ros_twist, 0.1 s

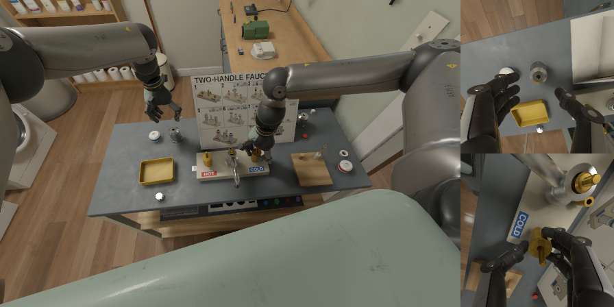R 444 -221 84, 5 2 -100, 94 33 5, 33, tips 0 -22 145, 23 16 145, 0 29 147, -23 16 146. L 672 82 142, 1 0 -100, -44 -90 0, 58, tips 0 39 145, 23 -37 146, 0 -37 147, -23 -37 146. Base. Head -16 58. Camera 122 -21 673, 51 -14 -85, -27 -96 0

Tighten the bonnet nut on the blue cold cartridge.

right_twist: {linear: {x: 0.005, y: 0.009, z: 0.000}, angular: {x: 0.01, y: 0.07, z: -1.12}}
right_gripper: {position: 0.032}
right_thumb: {thumb_x: 0.000, thumb_y: -0.031, thumb_z: 0.000}
right_index: {index_x: 0.000, index_y: 0.015, index_z: 0.001}
right_middle: {middle_x: 0.000, middle_y: 0.030, middle_z: 0.000}
right_ring: {ring_x: 0.000, ring_y: 0.018, ring_z: 0.002}
left_twist: {linear: {x: 0.000, y: 0.000, z: 0.000}, angular: {x: 0.00, y: 0.00, z: 0.00}}
left_gripper: {position: 0.058}
left_thumb: {thumb_x: 0.000, thumb_y: 0.000, thumb_z: 0.000}
left_index: {index_x: 0.000, index_y: 0.000, index_z: 0.000}
left_middle: {middle_x: 0.000, middle_y: 0.000, middle_z: 0.000}
left_ring: {ring_x: 0.000, ring_y: 0.000, ring_z: 0.000}
cmd_vel: {linear: {x: 0.000, y: 0.000}, angular: {z: 0.00}}
head: {pan: 0.00, tilt: 0.00}
